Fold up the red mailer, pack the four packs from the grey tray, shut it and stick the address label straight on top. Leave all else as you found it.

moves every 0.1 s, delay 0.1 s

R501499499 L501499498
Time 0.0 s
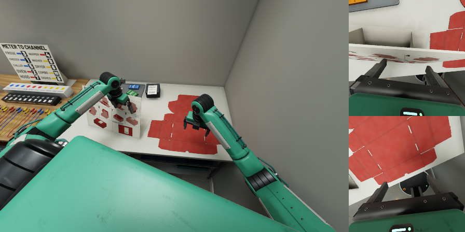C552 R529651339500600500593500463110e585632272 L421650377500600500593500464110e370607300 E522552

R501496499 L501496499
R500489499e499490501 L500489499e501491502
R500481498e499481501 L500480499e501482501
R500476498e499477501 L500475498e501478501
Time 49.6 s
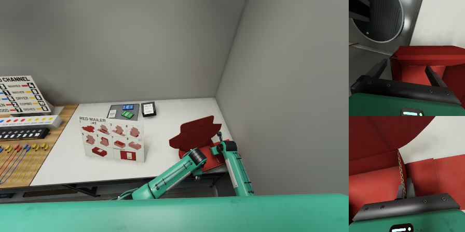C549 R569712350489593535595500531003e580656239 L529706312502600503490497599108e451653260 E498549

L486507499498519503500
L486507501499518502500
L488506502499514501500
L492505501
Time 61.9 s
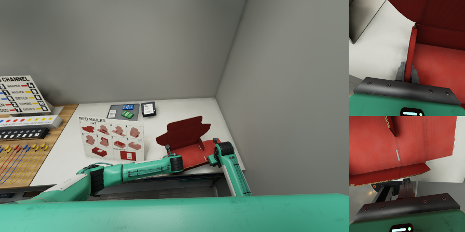C549 R558701319500600500596500528000e574656228 L488710331482590541596506529012e410640282 E498549

R463500494500502500500 L460503498e470490497
R470500495 L467503499501501503500
R481500497500501500500 L475503499
R503502502 L485507499502501504500
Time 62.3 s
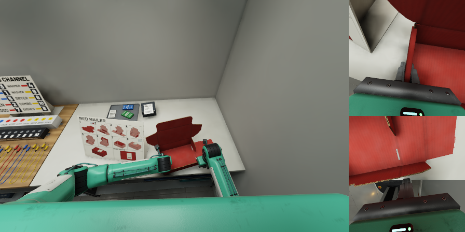C549 R544701317500600500597500525000e567657228 L475710331483590540596506527012e399636280 E498549

R522503506 L492511499
R520503505 L495512499
hold
hold
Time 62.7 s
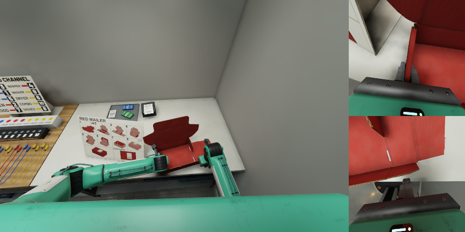C549 R549702320500600500597500525000e569657230 L472711331483590539596506527012e397636280 E498549

R499499500
R500499501
R503499508500497500500
R504500514500495500500
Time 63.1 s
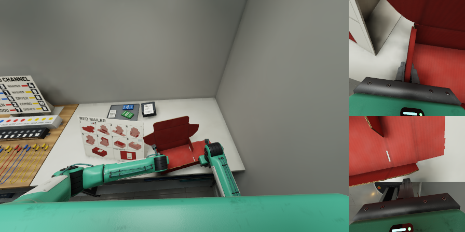C549 R550702320500600500597500526000e570657231 L472711331483590539596506527012e398636281 E498549

R502500515
R499499513
R496499514
R495499518
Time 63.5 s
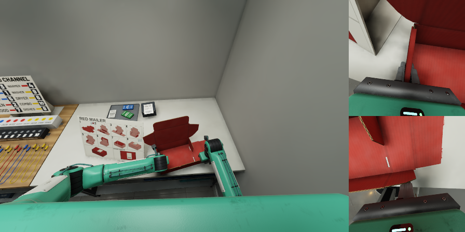C549 R550702327500600500596500529000e570657238 L472710331483590539596506527012e398636280 E498549

R492499520
R487499520
R481499518
R477499514
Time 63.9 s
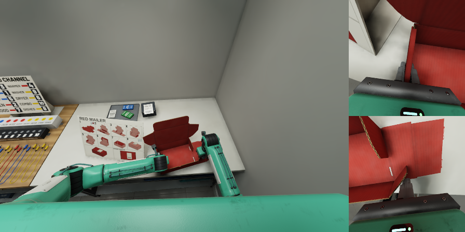C549 R546702335500600499596500529000e566657247 L472710331483590540596506527012e398636280 E498549

R474499508
R473499502
R474500495
R477500491
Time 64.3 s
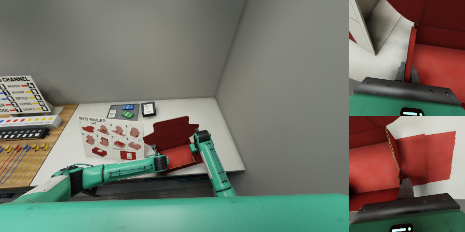C549 R535702337500600500596500529000e560657249 L472710331483590540596506527012e398636280 E498549

R479500486
R482500482
R486500479
R493500481
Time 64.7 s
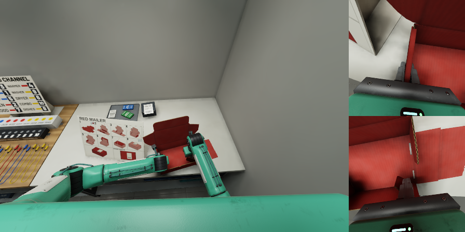C549 R526702331500600500596500529000e557657243 L472710331483590540596506527012e398636280 E498549

R504499503
R517500524
R532499528499500503500
R543498519498500506500
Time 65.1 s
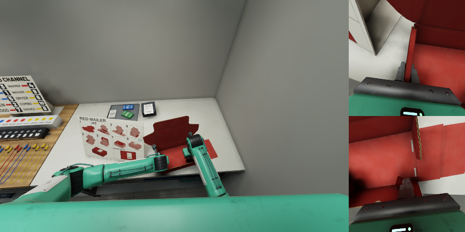C549 R530702335500600500596501529000e560657248 L473711331483590540596506527012e398636280 E498549

R548497514498500507500
R549498512498500507500
R549499512498500507500
R548500511499500506500
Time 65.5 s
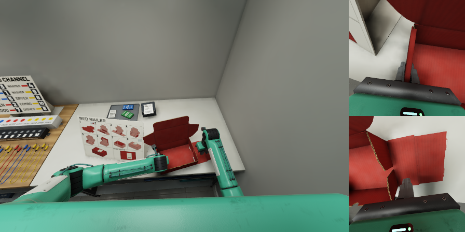C549 R551701341489599496595512529000e571656252 L472710331483590540596506527012e398636280 E498549

R549501510499500505500 L496506499
R545501510498500505500 L497502499
R528499506 L497501499
R509499501500500501500
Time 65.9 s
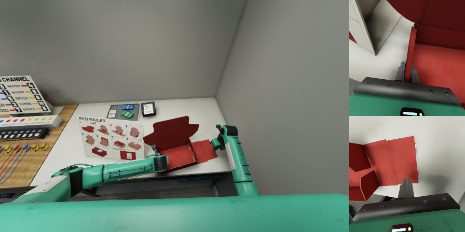C549 R569702345481598494594519529000e580654256 L472710330483590540596507527012e398636280 E498549

hold
hold
hold
R518508504500500501500 L497503498502500500500
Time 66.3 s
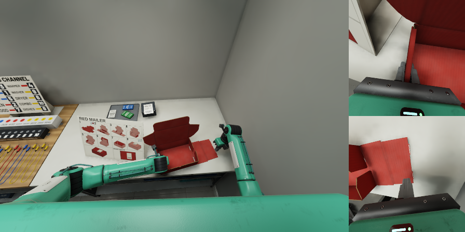C549 R571702345481598494593520529000e581654256 L472710331483589541596507527012e398636279 E498549

R533516508499500503500e512495512 L497503498503500497500
R522516503498500505500 L497503499504501495500
R499512495498500508500 L497503499504501494500
R484507491497500510500 L495502498504501496500
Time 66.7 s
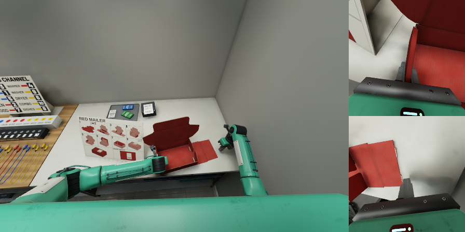C549 R579708347474596492592527529000e583653259 L472710330489590542596499527009e393635277 E498549

R479502492497500511500
R481493494497500510500
R483487495498500509500 L500503500
R484490495498500509500
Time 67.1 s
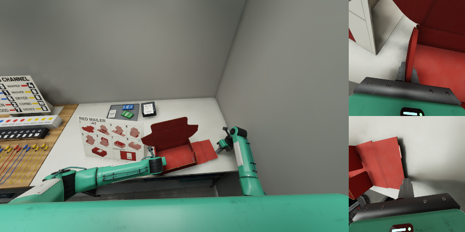C549 R572707344460591487587542527000e581653259 L471710330491590543596497526010e393635276 E498549

R481498493497500510500
R478505492496500511500
R477508493496500512500 L500502500503500501500
R478509493497500511500
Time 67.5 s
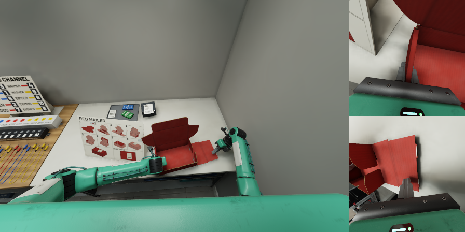C549 R563707342446583483579556525000e577654260 L471710330491590543596497526009e393635276 E498549

R480507493498500508500 L500503500502500502500
R485498495499500503500 L500503500501500504500e507501506
R491489497500500498510 L500503500501500506500
R493485498502500494506 L500504500501500506500
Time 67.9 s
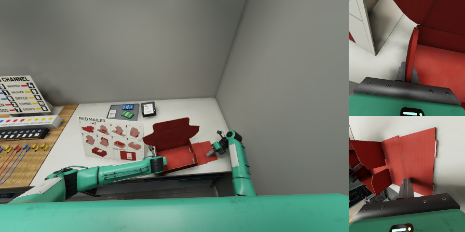C549 R556708339439577481574563523000e574655258 L472710330488590542597501526010e395635279 E498549

R493485499503500491508 L498506499501499506500
R493486499503500490500 L498508499501499507500
R492486501503500489520 L497511499501498507500
R490487503504500486500 L497515499501498506500
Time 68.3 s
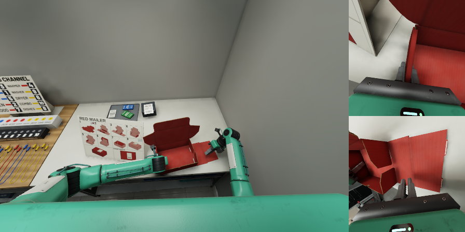C549 R554702339449584484581554525006e572655256 L472710331486590541597504525011e396635280 E498549

R489486507505500484524 L496518499
R489486510505500484500e491500504 L496518499
R491487512505500484526
R491487513504500485500
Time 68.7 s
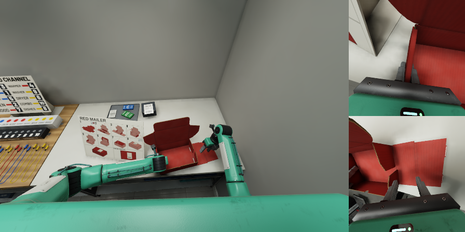C549 R549696343469595491590532528050e569656256 L472711332485590541597505525011e397635281 E498549

R492485512504500485520
R492484511505500485500
R493486508504500486500
R496491504503500491500
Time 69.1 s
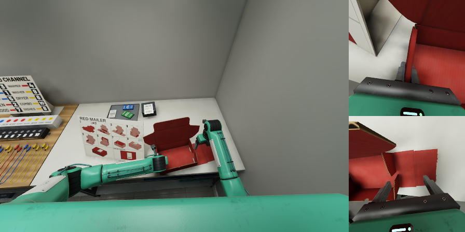C549 R545689348495600499595505530091e567655261 L472711331485590541597505525011e397635281 E498549

R499496502501500497500
hold
hold
hold
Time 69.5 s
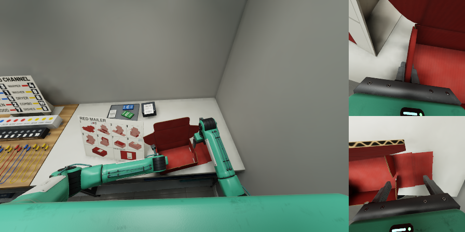C549 R544687349500600500596500529091e567655262 L472711331485590541597505525011e397635281 E498549

hold
R501501500
hold
R501501501
hold
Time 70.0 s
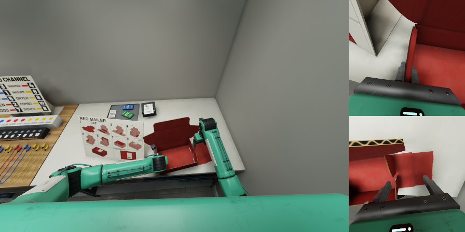C549 R544688349500600500596500529091e567655262 L472711331485590540597505525011e397635281 E498549

hold
hold
R519502500499500503478
R537504500498500506460
R545506500497500508460
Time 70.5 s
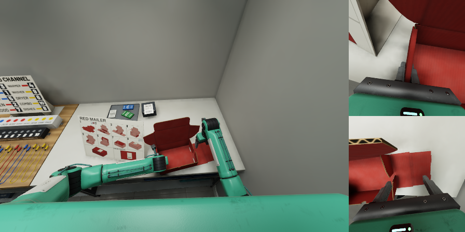C549 R550689349497600499596503529076e569655261 L472711331485590540597505525011e397635281 E498549

R544506500497500508460 L496516500
R543505500498500508500 L497509501
R542506499498500508482 L498501501503498505490
R539513499498500507500 L498500501503498504500
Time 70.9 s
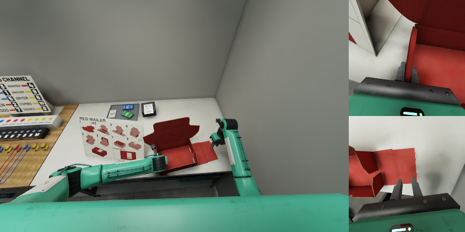C549 R570692348483598495594517529007e581653259 L472710331485590541597505525011e396635279 E498549

R534522499499500505493 L498500501503498503500
R522532499 L497501499502499502500
R511537499500500501500 L497501498502499501500
R502526499500500501500 L496502498503499498500
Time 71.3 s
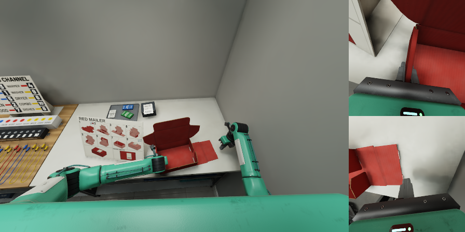C549 R580705348478597493593523529000e586652259 L472710331487589543597502526009e395635278 E498549

R498511499500500501500 L496502498503500495500e491497496
R497503499 L497502498503500496500
hold
hold
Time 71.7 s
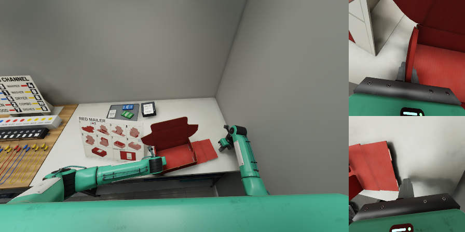C549 R580708348477597493593524529000e586652259 L471710331491589544596496527009e393634277 E498549

L499502499
hold
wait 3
R499499498
hold
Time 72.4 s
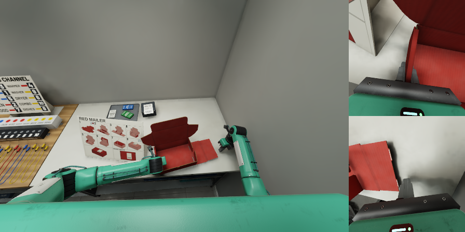C549 R580708348477597493593524529000e585652259 L471710331491589544596496527009e392634277 E498549

R499499499
R499499499
hold
R500500498 L499502499502501499500
R500501492499502501500e495502495 L499502499502501497500
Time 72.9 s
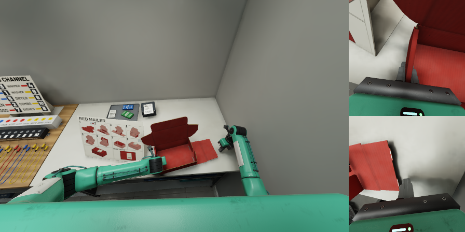C549 R580708347477597493593524529000e585653258 L471710331491589544596496527009e392634277 E498549

R501503486499504502500 L498502499503500496500
R499504488500503502500 L498501499503500496500
R497502494500501502500 L498501499503500496500
R493502496499500504500
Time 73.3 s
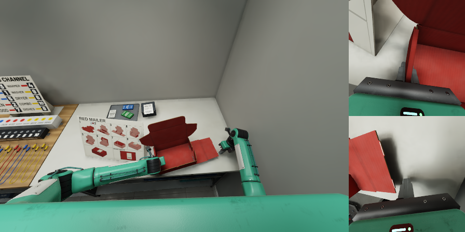C549 R579709343474596493593527525000e584654255 L471710331497589545596489527009e389634275 E498549

R489501496498500506500 L499502499
R487500496498500508500
R486498496498500509500
R487493495498500508500
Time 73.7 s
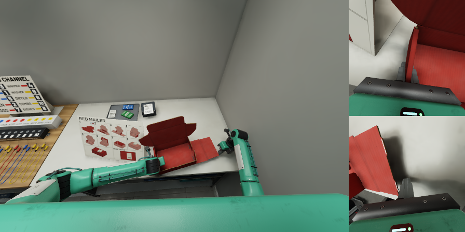C549 R574709342463592490589538524000e582654255 L471710330498589545596489527009e389633275 E498549

R487488495498500507500
R483491495498500509500
R478497494497500511500
R474504493497500512500
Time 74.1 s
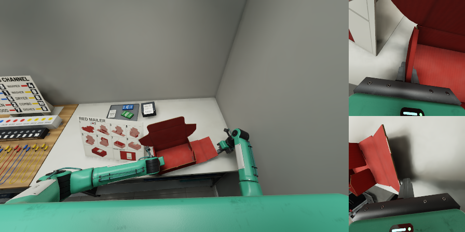C549 R570706341453588488585548522000e580654255 L470710330496590544596491527009e389633275 E498549

R472509492497499512500
R474511492497499510500 L502501500503501498500
R473511491497500508500 L503501501503501500500
R483498496 L501502500501500504500
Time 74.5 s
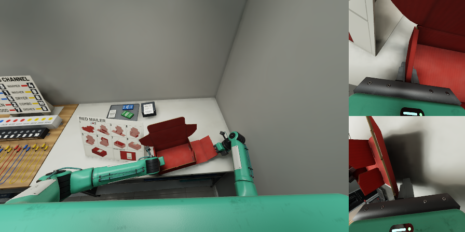C549 R558709337439577483575564520000e575655256 L471710330497590544596490526009e390633275 E498549

R491487497501500499510 L501502500501499507504
R494484498502500494506 L501503500501500507500
R493485499502500490508 L501504500501500505508
R492486500503500489500 L501506500502499505500
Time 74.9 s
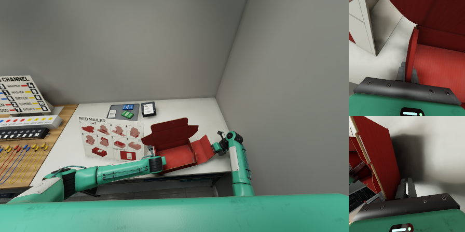C549 R555704337445582485579557521006e572656253 L471710331490590542597499526009e393634278 E498549

R491486501503499489520 L501507500502500505500
R490485504503499486500e492501499 L501509499503500504500
R487486507504500484525 L501512499
R488487511505500484500 L501513499
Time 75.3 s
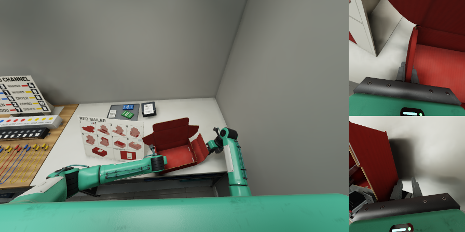C549 R551697339463592490589538524046e570656252 L471711332487590541596502527010e395635279 E498549

R489488513505500484526
R491487514504501484500
R492484513504501484520
R493484511504500485500
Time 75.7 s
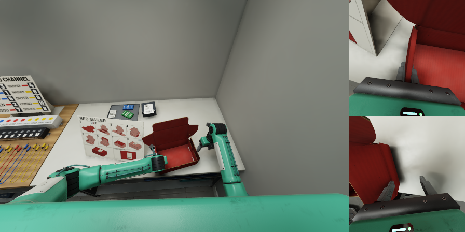C549 R547692344486599496596514525090e568656256 L471710331487590541596502527010e396635279 E498549

R493485508504500486500
R496491505503500491500
R499497502
hold
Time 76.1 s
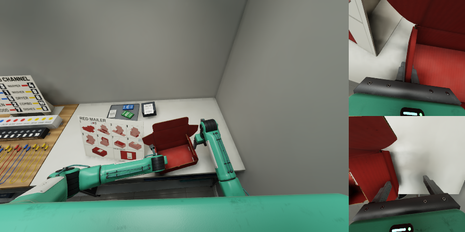C549 R545687346500600500597499526090e567655259 L472710331487590541596502527010e396635279 E498549

hold
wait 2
R501501501
hold
hold
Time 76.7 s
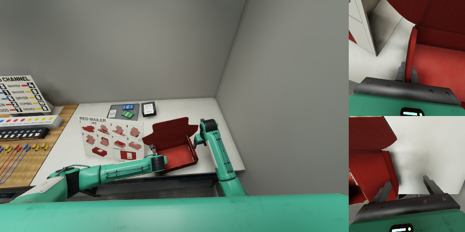C549 R545688346500600500597500526090e567655259 L471710332487590541596502527010e396635279 E498549

hold
R489501503500498500500
R477502505500496500503
R473503502500497500503
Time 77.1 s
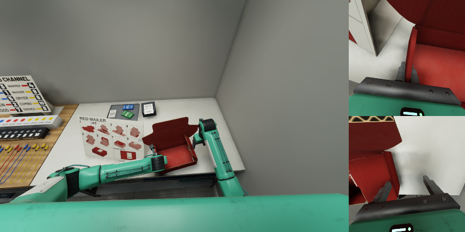C549 R541688347500600500596500528090e566655260 L471710332487590541596502527010e395635279 E498549

R474505497
R478509494
R483513495500500500496
R489517497
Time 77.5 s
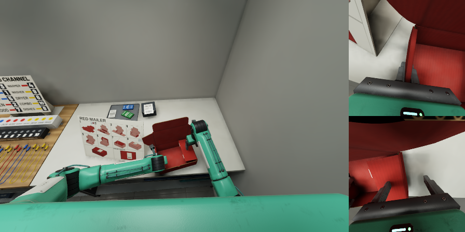C549 R532691346500600500595500530088e561655260 L471710331487590541596502527010e396635279 E498549

R492521499500500500490
R496523501
R499523503500500500486
R500523503
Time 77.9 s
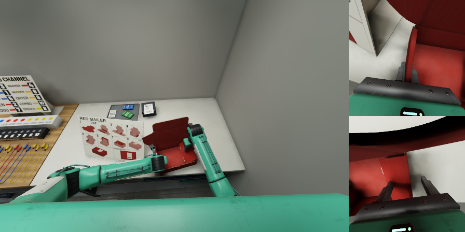C549 R528701346500600499595500530064e559655259 L472710332487590541596502527010e396635279 E498549

R500523504501500501484
R501520504503500501500
R503516504506501502487
R504511504511500503500
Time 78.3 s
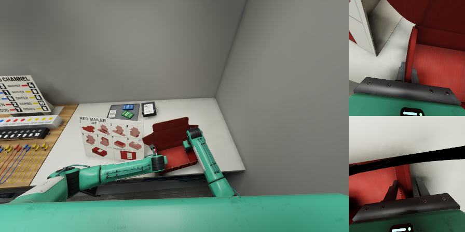C549 R528708347499600502595500530039e559655259 L472710331487590541596502527010e396635279 E498549

R505506505515500503486
R507503505517500503500
R509501506519501502490
R508499508519501500490
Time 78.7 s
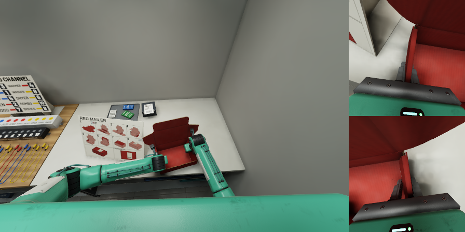C549 R528709349491596526596500529022e564657247 L472711332487590541596502527010e396635280 E498549

R506498509517501500490
R504499507513501500491
R501502504508501500500
R501507503
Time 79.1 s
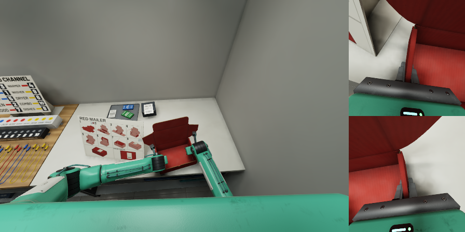C549 R529709351490590543596497528011e566657241 L472710332487590541596502527010e396635280 E498549

R501511502503500499500
R501510502502500499497
R501510501501500499506
hold
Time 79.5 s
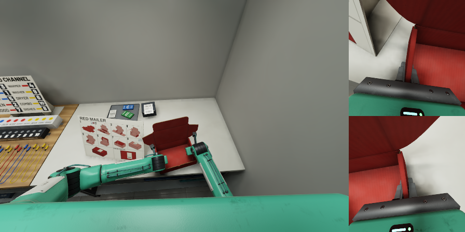C549 R529709352489589544596498528010e566657241 L472711332487590541596502527010e396635280 E498549

hold
hold
hold
hold
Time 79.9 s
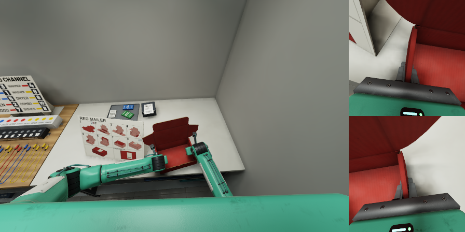C549 R529709352489589544596498528010e566657241 L472711332487590540596502527010e396635280 E498549

R501514501 L499514499
R501518501 L499515499
R501519501
hold
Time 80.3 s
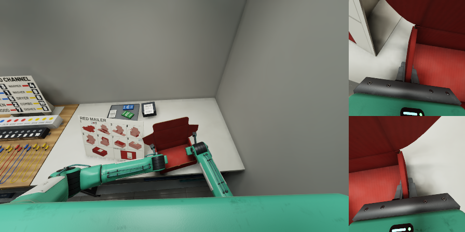C549 R529710353489589544596497528011e566658242 L472711333487590540596502527010e396635281 E498549

hold
hold
hold
hold
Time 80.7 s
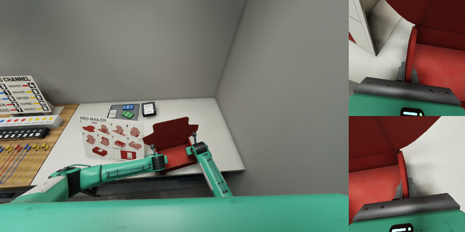C549 R529710352490590543596497528010e566657242 L472711333487590540596502527010e396635281 E498549

R501520501 L499517499
R501522501 L499518499
hold
R501520502502501499512 L499517499504501502512
